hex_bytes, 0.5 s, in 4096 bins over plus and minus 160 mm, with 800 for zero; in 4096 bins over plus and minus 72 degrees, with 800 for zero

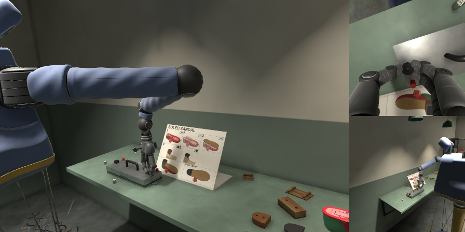R -177 548 1255, 0 100 0, -45 0 89, 19, tips 0 -22 176, 15 19 177, -15 21 177. Base. Camera 620, -2 20 98, 100 8 0

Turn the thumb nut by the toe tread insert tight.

8188088018007FAD9FF84800800800800800800800800800800800800
